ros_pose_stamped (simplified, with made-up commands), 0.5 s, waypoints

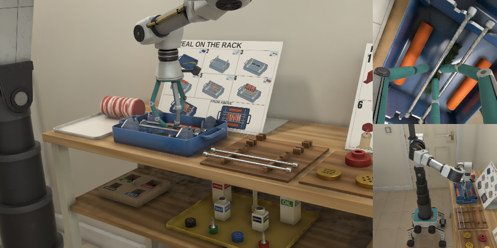R 467 -92 841, 0 2 -100, -100 -7 0, 24, tips 0 -19 199, 15 10 198, -15 10 199. Base. Camera -532 -1059 1251, 71 65 -28, 66 -75 -6
pose: {position: {x: 0.4675, y: -0.0923, z: 0.8414}, orientation: {x: -0.732, y: 0.681, z: 0.009, w: 0.006}}
gripper: {position: 0.0238}
thumb: {thumb_x: 0.0000, thumb_y: -0.0194, thumb_z: 0.1992}
index: {index_x: 0.0148, index_y: 0.0096, index_z: 0.1981}
middle: {middle_x: -0.0149, middle_y: 0.0097, middle_z: 0.1986}
base: {forward: 0.0000, left: 0.0000, turn_left: 0.000}

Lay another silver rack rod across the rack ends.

pose: {position: {x: 0.4670, y: -0.0994, z: 0.8764}, orientation: {x: -0.732, y: 0.681, z: 0.009, w: 0.006}}
gripper: {position: 0.0258}
thumb: {thumb_x: 0.0000, thumb_y: -0.0197, thumb_z: 0.1992}
index: {index_x: 0.0168, index_y: 0.0101, index_z: 0.1988}
middle: {middle_x: -0.0171, middle_y: 0.0099, middle_z: 0.1991}
base: {forward: 0.0000, left: 0.0004, turn_left: 0.000}
